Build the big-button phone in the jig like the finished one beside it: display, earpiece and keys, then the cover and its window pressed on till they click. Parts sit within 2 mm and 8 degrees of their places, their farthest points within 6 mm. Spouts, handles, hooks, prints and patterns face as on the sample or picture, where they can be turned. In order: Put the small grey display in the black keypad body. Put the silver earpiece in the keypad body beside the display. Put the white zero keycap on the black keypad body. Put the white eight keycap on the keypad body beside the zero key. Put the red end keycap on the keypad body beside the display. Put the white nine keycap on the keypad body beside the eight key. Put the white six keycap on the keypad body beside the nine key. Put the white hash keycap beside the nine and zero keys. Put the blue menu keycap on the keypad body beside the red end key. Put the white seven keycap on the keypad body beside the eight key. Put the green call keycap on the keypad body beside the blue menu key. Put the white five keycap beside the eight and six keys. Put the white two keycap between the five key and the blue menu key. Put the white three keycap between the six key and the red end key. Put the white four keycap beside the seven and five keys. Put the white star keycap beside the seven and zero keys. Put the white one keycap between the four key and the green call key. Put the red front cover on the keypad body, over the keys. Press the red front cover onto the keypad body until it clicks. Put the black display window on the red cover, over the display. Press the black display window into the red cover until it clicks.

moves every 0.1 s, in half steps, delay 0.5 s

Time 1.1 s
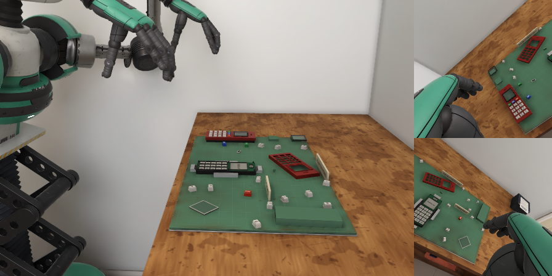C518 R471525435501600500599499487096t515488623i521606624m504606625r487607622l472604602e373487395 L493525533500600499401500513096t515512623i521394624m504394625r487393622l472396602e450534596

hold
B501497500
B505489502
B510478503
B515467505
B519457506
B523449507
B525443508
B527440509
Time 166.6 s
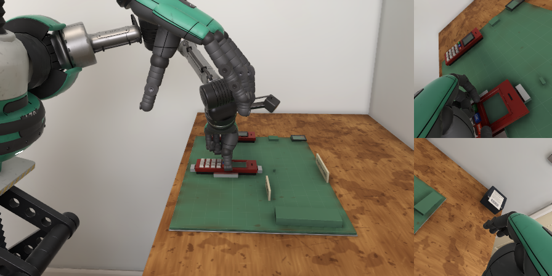C518 R499525371501600500600499494096t515488623i521606624m504606625r487607622l472604602e404486325 L515585468502600499494499400024t516479605i516423606m506456574r490460566l478461560e473511512

L500488500t501496500i501507499m500500501r500500501l500500501
L500480496t499510503i499497501m500500504r500499504l500500503
Lt499514503i499492502m500500505l500500504
Lr500500502l500500502
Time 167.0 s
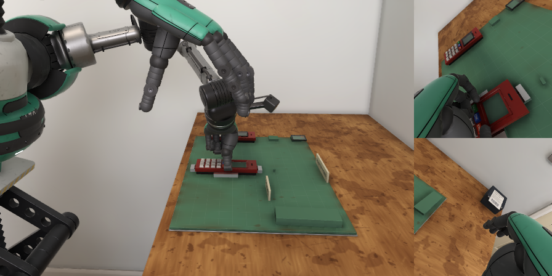C518 R499526371501600500600499494096t515488623i521606624m504606625r487607622l472604602e404486325 L515585469502600499494499400022t515477605i516425606m506456570r490460562l479461556e473511512

Lr500500501l500500501
Lt500502500i500499500
hold
L500498500
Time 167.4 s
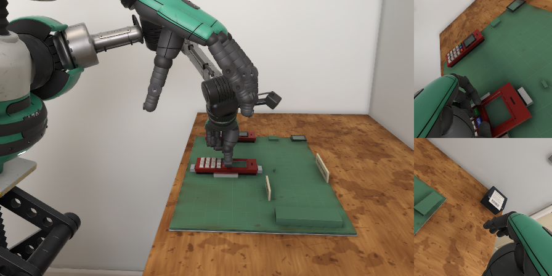C518 R499525372501600500600499494096t515488623i521606624m504606625r487607622l472604602e404486325 L515583469500600499494499400023t516479606i516426607m506457573r490459565l479461558e473510513

L498492499
L500484500500502500500
L506480509500508500500
L517482518500514500500t500498500i500502500
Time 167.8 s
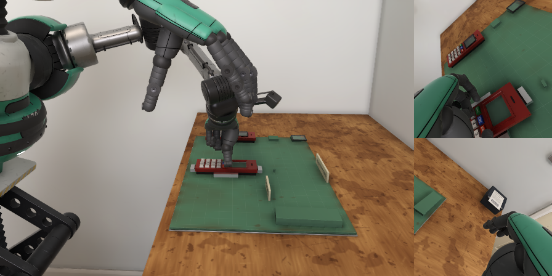C518 R499525372501600500600499494096t515488623i521606624m504606625r487607622l472604602e404486325 L515583469500600499494499400030t516484607i516422608m506456574r490460566l479461559e473510512

L530490531500526500500t500495499i500504499m500500499
L542496543499536502500t500498500i500502500m499500500e487486532
L552500556501546503500m500500501
L561500564500554500500m500500501
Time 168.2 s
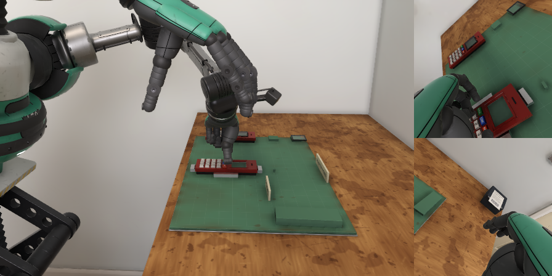C518 R499525371501600500600499494096t515488623i521606624m504606625r487607622l472604602e404486325 L516580470500600499490499400030t516484607i516422608m506456574r490460566l479461559e472508513

L570502572501562498500
L578500579501568498500
L582500584500572500500e464510569
L582500584498574499500e462512566
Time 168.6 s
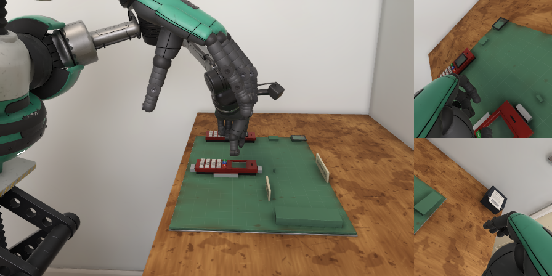C518 R499525371501600500600499494096t515488623i521606624m504606625r487607622l472604602e404486325 L524579478499600499468499405026t516481607i516425608m506456574r490460566l479461559e469506520

L583500582498574499500e466516554
L581502581498572499500
L576508578498566499500
L570512572499560497500
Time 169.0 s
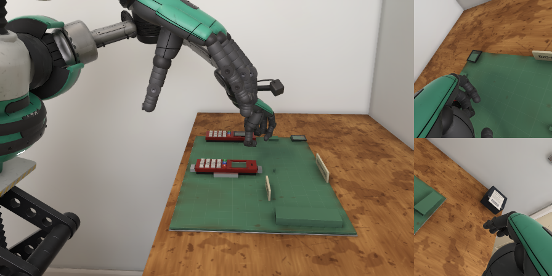C518 R499525372501600500600499494096t515488623i521606624m504606625r487607622l472604602e404486325 L539579494499600500428499430026t516482607i516425608m506456575r490460566l479461559e463507534

L561518561498552496500
L551520551498542496500
L536518537499532497500
L524514522498522499500
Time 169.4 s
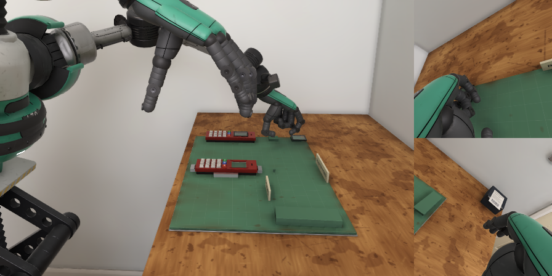C518 R499525372501600500600499494096t515488623i521606624m504606625r487607622l472604602e404486325 L557580513499600500402499479026t516482607i516425608m506456575r490460566l479461559e458512543

L513508510
hold
hold
hold
